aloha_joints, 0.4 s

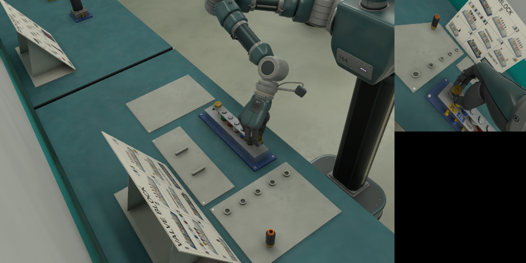R joints 106 39 -115 129 -129 63 -94, 455 -21 895, -1 0 -100, 95 30 -1, 17, tips 13 28 124, 24 61 126, 6 60 125, -10 43 56, -22 41 51. Torso joints 630. Base. Camera 957 577 1733, -31 -63 -71, -84 54 -11
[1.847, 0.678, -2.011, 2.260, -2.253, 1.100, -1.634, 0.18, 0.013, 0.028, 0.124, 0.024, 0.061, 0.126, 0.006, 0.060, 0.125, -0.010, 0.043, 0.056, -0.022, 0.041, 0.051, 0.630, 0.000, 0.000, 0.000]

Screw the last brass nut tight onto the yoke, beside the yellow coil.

[1.758, 0.389, -1.888, 2.116, -2.008, 1.724, -0.800, 0.03, 0.018, 0.046, 0.119, 0.022, 0.050, 0.122, 0.006, 0.054, 0.122, -0.010, 0.043, 0.056, -0.021, 0.041, 0.051, 0.629, 0.000, 0.000, 0.000]
